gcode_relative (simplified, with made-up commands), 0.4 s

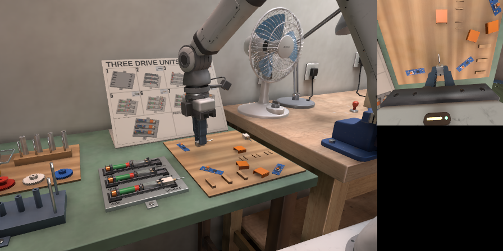R 508 166 903, -6 -6 -100, -99 -9 6, 17. Camera -95 420 1172, 89 -32 -33, -34 -94 0

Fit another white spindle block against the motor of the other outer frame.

G91 G1 X-0.6 Y100.9 Z-0.3 A-2.2 B1.6 C-1.4 S0.0
